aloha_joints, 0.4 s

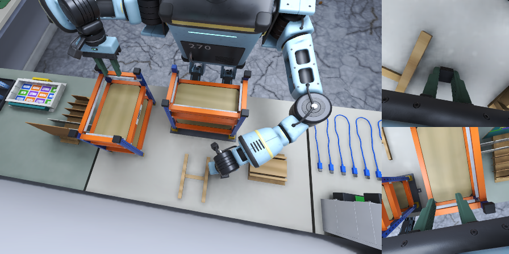R joints 128 77 -68 135 -72 107 -124, 340 -331 330, 21 0 -98, 7 -100 2, 39. L joints 106 21 -105 74 -92 72 -106, 565 125 12, -1 1 -100, -34 94 1, 23. Torso joints 434. Base. Camera 670 49 834, -33 -11 -94, -20 98 -5
[1.852, 0.363, -1.826, 1.295, -1.611, 1.261, -1.843, 0.21, 2.234, 1.344, -1.190, 2.349, -1.259, 1.862, -2.163, 0.36, 0.434, 0.000, 0.000, 0.000]

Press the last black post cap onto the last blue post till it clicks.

[1.889, 0.378, -1.808, 1.324, -1.590, 1.297, -1.838, 0.00, 2.234, 1.344, -1.190, 2.350, -1.258, 1.862, -2.163, 0.36, 0.434, 0.000, 0.000, 0.000]
